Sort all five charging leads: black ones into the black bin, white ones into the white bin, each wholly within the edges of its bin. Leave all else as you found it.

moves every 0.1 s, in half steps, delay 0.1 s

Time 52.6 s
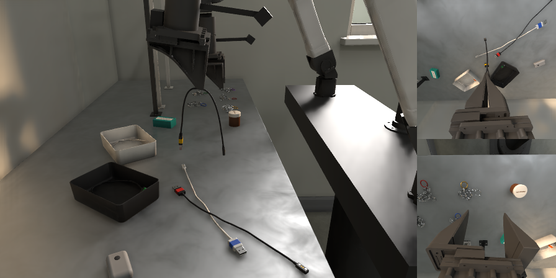C523 R508560495499600499494499400075 L493535388481598508504509400000

L412502449518424504500
L406502445518424504500
L404500443518426506500
L408500443518428506500
L422500448516438504500
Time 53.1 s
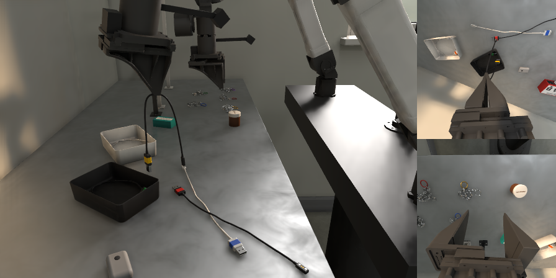C523 R508560495499600499494499400075 L474535377473596506555521419000

L434502454514446502500
L448502464512458500500
L462504472510468500500
L476504484508480500500
hold
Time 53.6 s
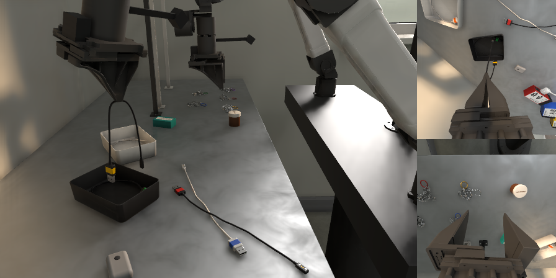C523 R508560495499600499494499400075 L462534368468595504578528444000

L494504498
L496504500502498498500
hold
hold
hold
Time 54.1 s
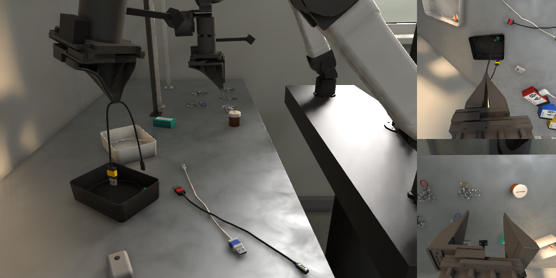C523 R508560495499600499494499400075 L461535368468595504579529446000

hold
L498504500
hold
hold
hold
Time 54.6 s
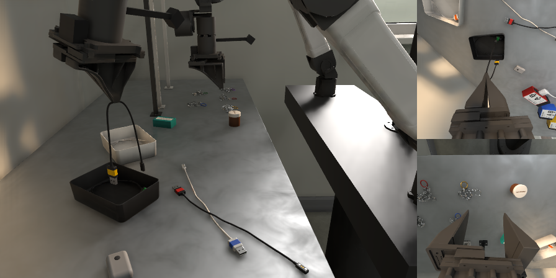C523 R508560495499600499494499400075 L461534368468595504579529446000

hold
hold
hold
hold
hold
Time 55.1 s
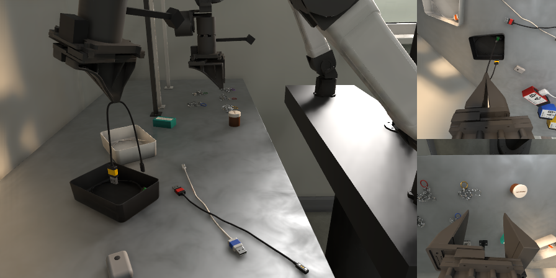C523 R508560495499600499494499400075 L461534368468595504579529446000

hold
hold
hold
hold
hold
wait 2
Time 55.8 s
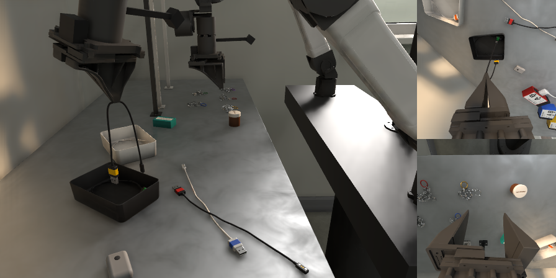C523 R508560495499600499494499400075 L461534368468595504579529446000

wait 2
L500510500502500502500
L504520500502500504500
L514534496
L520536492502500504500
L522532492
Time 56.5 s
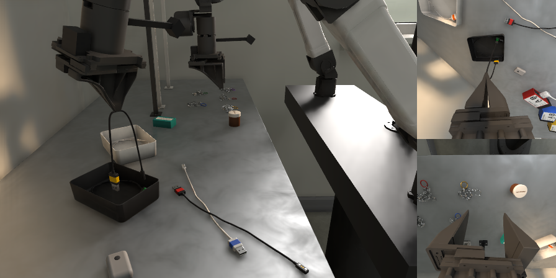C523 R508560495499600499494499400075 L462539368468595504579529446000

L516528496
L500536510502502504500
L482546522500504500500
L466544530500506498500
L456546538500506494500
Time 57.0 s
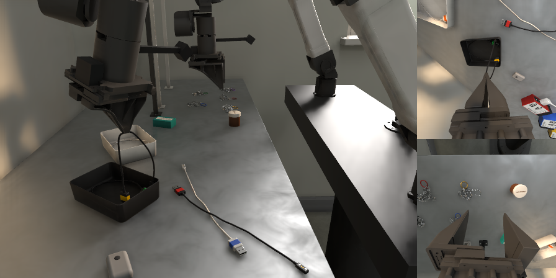C523 R508560495499600499494499400075 L463548368467594504578530446000

L444546542500506496500
L442548544500506498500
L442548542502506502500
L442550540502504504500
L450552536502504504500
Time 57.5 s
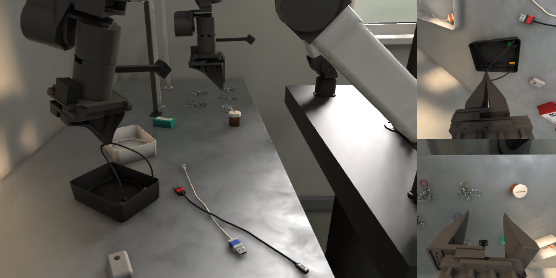C523 R508560495499600499494499400075 L452556376467594506576531442000

L458556532
L468562528502502502500
L476568522
L484564514500502498500
L494564508498500494500
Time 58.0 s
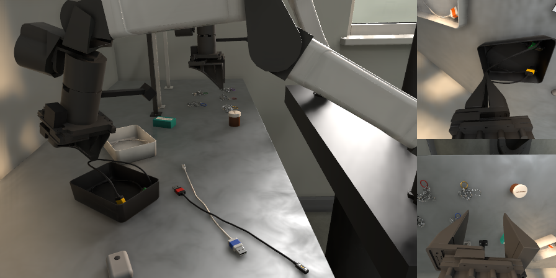C523 R508560495499600499494499400075 L443567381464593508573534441000

L502566504498500490500
L508562500498500490500
L508550498498500490500
L508536498498500492500
L506528498
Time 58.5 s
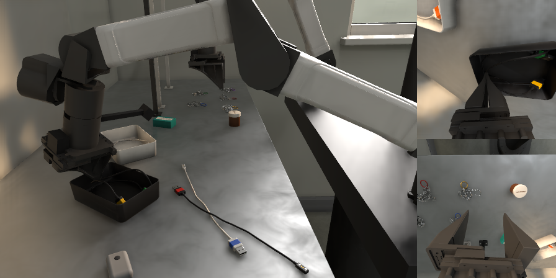C523 R508560495499600499494499400075 L443577381468595507575529441000

L504520500498500496500
hold
hold
hold
L500500500500500500500
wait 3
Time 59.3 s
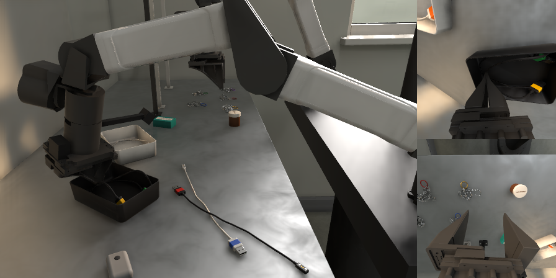C523 R508560495499600499494499400075 L444579381470595506575528441000

L500500500
hold
hold
hold
L500500500500500500524
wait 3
L500494500
L502474502500500502500
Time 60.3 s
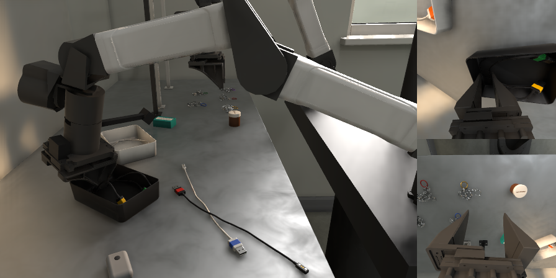C523 R508560495499600499494499400075 L443579381470595507575528441024

L502448506500500506500
L498416508502500512500
L498394510502502516500
L498396510502502514500
L502418510502502512500
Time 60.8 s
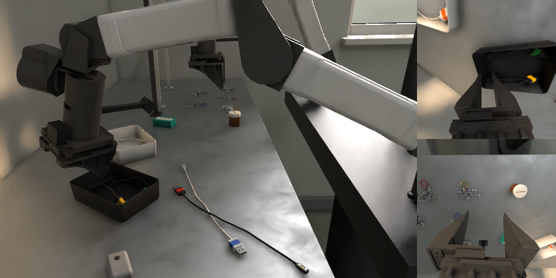C523 R508560495499600499494499400075 L443570382466594507574532440024

L502448508
hold
hold
hold
hold
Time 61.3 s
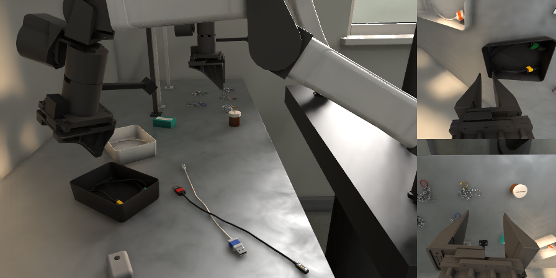C523 R508560495499600499494499400075 L443562383462592508572535440024

hold
hold
hold
hold
hold
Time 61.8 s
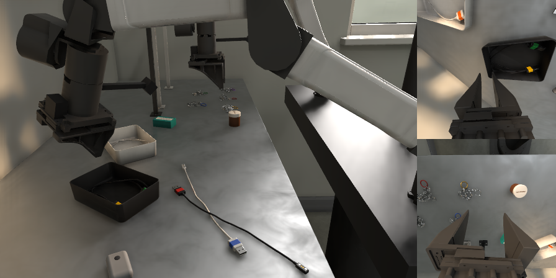C523 R508560495499600499494499400075 L443562383462592508572535440024

hold
hold
hold
hold
hold
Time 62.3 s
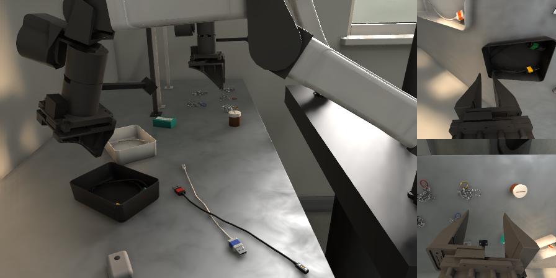C523 R508560495499600499494499400075 L443562383462592508572535440024

hold
hold
hold
hold
hold
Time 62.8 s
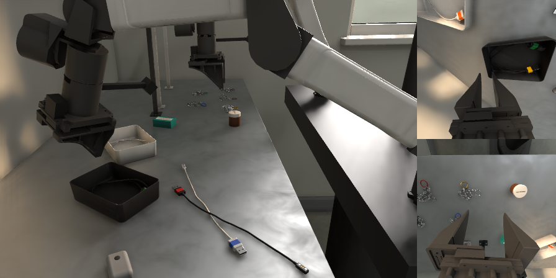C523 R508560495499600499494499400075 L443562383462592508572535440024

hold
hold
L514484494496510502497
L530488486492520500500
L554494474484536498500
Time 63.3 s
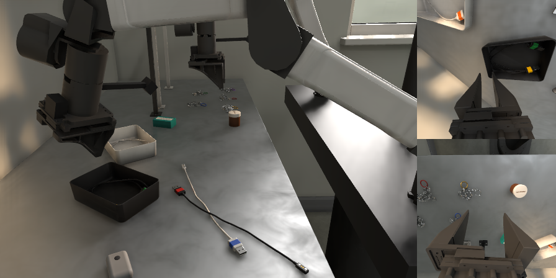C523 R508560495499600499494499400075 L444562382462592508572534439022

L572496464478548496500
L588496457474558494500
L598496451472564492500
L604500447474568490500
L606500447474570490500
